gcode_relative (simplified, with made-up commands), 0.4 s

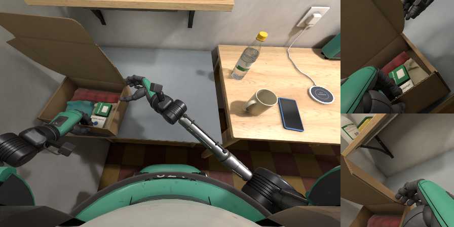R 433 170 149, 6 96 -27, 100 -7 -1, 69, tips 15 4 125, 21 88 125, 4 88 125, -12 90 122, -27 92 108. L 315 322 68, 14 -2 -99, -98 16 -14, 0, tips 15 -37 124, 22 -49 124, 4 -50 123, -13 -50 122, -28 -51 109. Base. Head 0 55. Camera 126 0 545, 46 0 -89, 0 -100 0

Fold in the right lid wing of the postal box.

T1 G91 G1 X-2.9 Y2.1 Z1.5 A0.0 B0.0 C0.0 S67.0
T1 M100 (index) -0.3 1.0 0.9
T1 M100 (middle) -0.2 2.9 0.4
